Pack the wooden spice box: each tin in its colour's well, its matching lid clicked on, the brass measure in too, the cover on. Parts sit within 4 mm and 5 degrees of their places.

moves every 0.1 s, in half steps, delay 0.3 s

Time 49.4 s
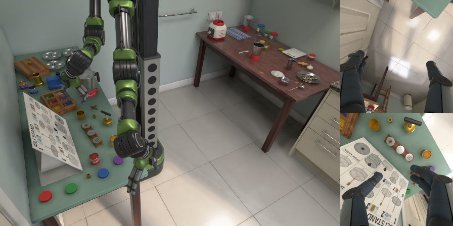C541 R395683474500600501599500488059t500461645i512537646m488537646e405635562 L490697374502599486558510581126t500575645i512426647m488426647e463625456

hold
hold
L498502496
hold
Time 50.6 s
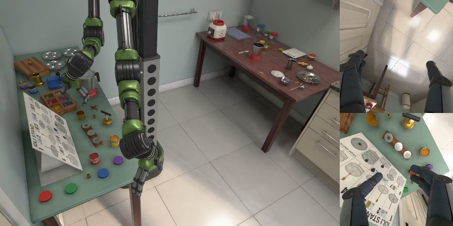C541 R396682472500600500599500490059t500461645i512537646m488537646e404635556 L493695374502599486556511582126t500575645i512426647m488426647e465625452

R500512503e501510496 L501510506e501508496
R501528506e501528496 L501526506e501526496
R501546506e501544496 L501544506e502542494
R501562506e501554496 L502560504e502546491
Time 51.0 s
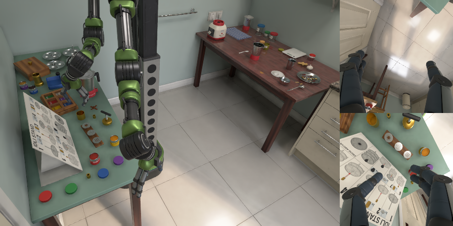C541 R396683471500600501599500490059t500461645i512537646m488537646e404634556 L493696373502599486557511582126t500575645i512426647m488426647e465625451

R500568503e501554496 L500566503e502546491
R500564503e501552496 L500562503e501548493
R500556503e501552496 L499556504e501550496
R502552504e501552496 L501552506e501550496
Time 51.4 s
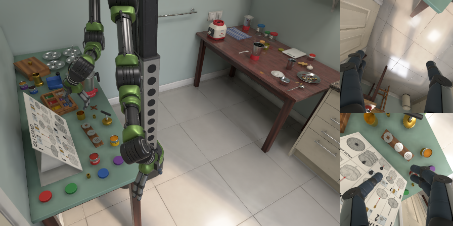C541 R396690472500600500599500490059t500461645i512537646m488537646e404641556 L493703373502599486557511582126t500575645i512426647m488426647e465631451

R502552504e501552496 L501552506e502548494
R502552504e501552496 L501552506e502548494
R500550503e501552496 L500548503e502548494
R500538503e501548493 L500536503e500550497
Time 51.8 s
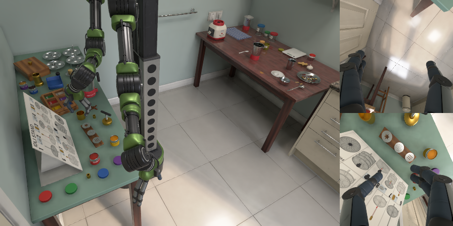C541 R396700472500600501599500490059t500461645i512537646m488537646e404650556 L492713373502599486556511582126t500575645i512426647m488426647e465640451

L500520503e500534497
hold
R500500503
hold
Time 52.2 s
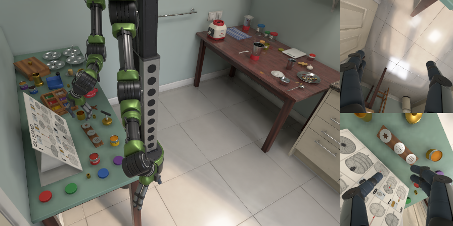C541 R396708472500600501599500490059t500461645i512537646m488537646e404658556 L493721373502599486557511582126t500575645i512426647m488426647e465649451

hold
hold
R503500502500498500500
R512504502500490500500
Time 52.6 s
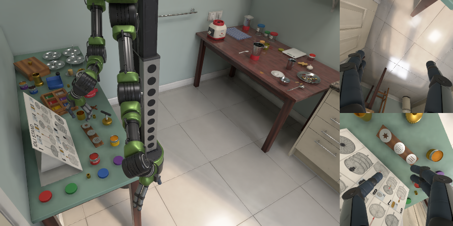C541 R396708472500600500599500490059t500461646i512537646m488537646e404661556 L493721374502599486556511582126t500575645i512426647m488426647e465652452

R522510497500478500500
R537518496500466500500
R546524493500458497500
R552526493500452497500
R553528494500450497500
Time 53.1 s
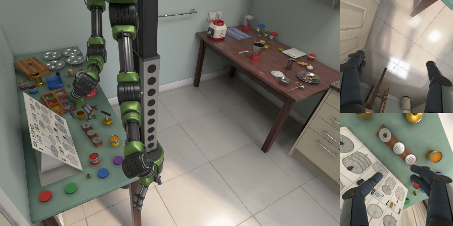C541 R397709471500600501600500494059t500461645i512537646m488537646e405661556 L492722373502599486556511582126t500575645i512426647m488426647e465651452

R552528495498448499500
R554530497498448499500
R552530498498448499500
R552530498498450499500
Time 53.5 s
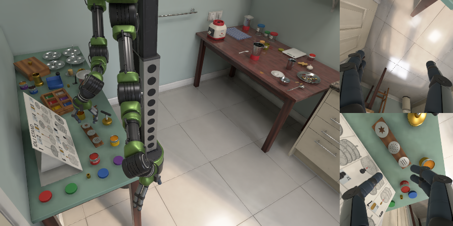C541 R405713470501600501598499519059t500461645i512537646m488537646e407662558 L493722373502599486556511582126t500575645i512426647m488426647e465651452

R552530498498450499500
R554530500498450499500
R556528501497448500500
R557526499497448500500
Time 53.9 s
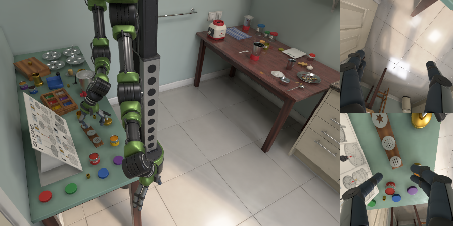C541 R413718469501600501589498546059t500461645i512537646m488537646e410664561 L493722373502599486556511582126t500575645i512426647m488426647e465651452

R560522499497448500500
R561520497497450500500
R564516497497450500500
R564512497497450500500
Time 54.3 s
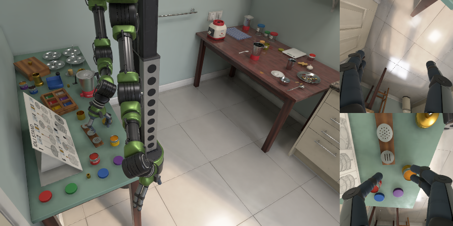C541 R422723468501600501572498569059t500461645i512537646m488537646e412666564 L493722373502599486556511582126t500575645i512426647m488426647e465651452

R559508496497456500500
R548504497498464499500
R531502499500478500500
R517500501500488500500
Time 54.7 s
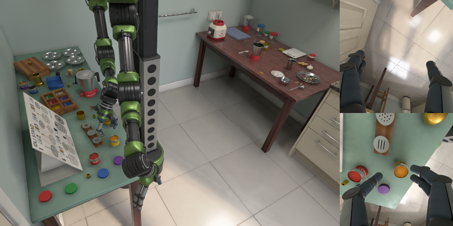C541 R432726467500600500550499586059t500461645i512537646m488537646e414666565 L493722373502599486556511582126t500575645i512426647m488426647e465651452

hold
hold
hold
R498520503
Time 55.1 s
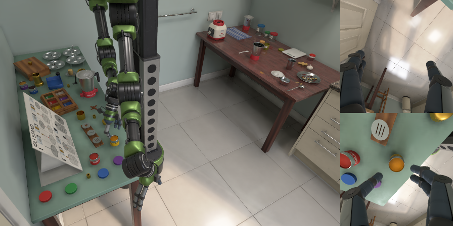C541 R438727466500600500536500593059t500461645i512537646m488537646e416666565 L493722373502599486556511582126t500575645i512426647m488426647e465651452

R495542503
R493566505
R495576503
R498570503
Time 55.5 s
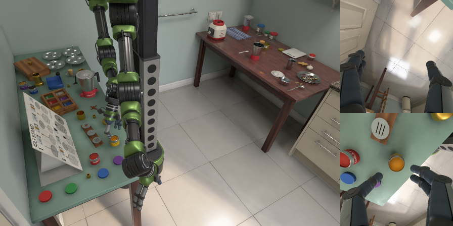C541 R438729466500600500535500594059t500461645i512537646m488537646e416666565 L493722373502599486556511582126t500575645i512426647m488426647e465651452

R499556504
R499534504
hold
hold
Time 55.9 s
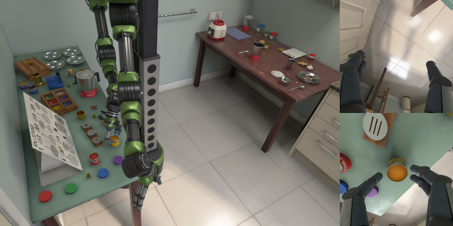C541 R437740466500600500535500594059t500461646i512537646m488537646e416664563 L493722373502599486556511582126t500575645i512426647m488426647e465651452

R500498503
hold
hold
Rt500508500i500492500m500492500
Rt500512500i500488500m500488500
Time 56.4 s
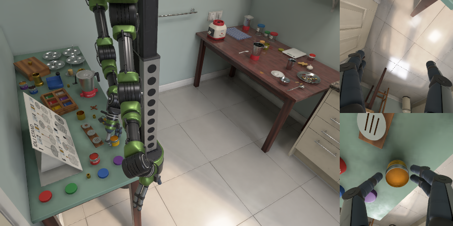C541 R437743466500600500535500594059t500461646i512537646m488537646e416664562 L493722373502599486556511582126t500575645i512426647m488426647e465651452

Rt500505500i500496500m500496500
Rt500505498i500496499m500496499
Rt500513496i500491498m500491498
Rt500520493i500484496m500484496
R493486505t500519494i500484496
